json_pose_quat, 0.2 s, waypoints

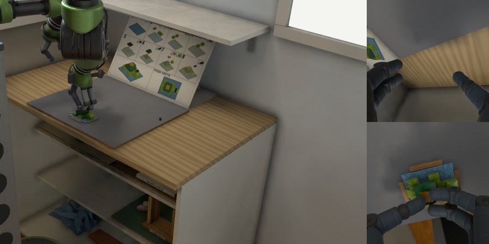R 327 76 37, -3 -3 -100, -12 -99 3, 3, tips 0 -12 130, 12 11 131, -12 6 129. L 402 250 162, 45 21 -87, -76 60 -25, 74, tips 0 46 145, 12 -45 147, -12 -45 146. Base. Camera -642 -1063 779, 71 53 -46, 62 -78 8
{"right": {"position": [0.327, 0.076, 0.037], "rotation": [0.016, 0.998, -0.063, -0.014], "gripper": 0.003, "thumb": [0.000, -0.012, 0.130], "index": [0.012, 0.011, 0.131], "middle": [-0.012, 0.006, 0.129]}, "left": {"position": [0.402, 0.250, 0.162], "rotation": [0.259, -0.447, 0.856, -0.011], "gripper": 0.074, "thumb": [0.000, 0.046, 0.145], "index": [0.012, -0.045, 0.147], "middle": [-0.012, -0.045, 0.146]}, "base": [0.000, 0.000, 0.000]}

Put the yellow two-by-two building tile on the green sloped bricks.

{"right": {"position": [0.327, 0.076, 0.035], "rotation": [0.017, 0.998, -0.063, -0.015], "gripper": 0.001, "thumb": [0.000, -0.011, 0.129], "index": [0.012, 0.009, 0.130], "middle": [-0.012, 0.007, 0.129]}}
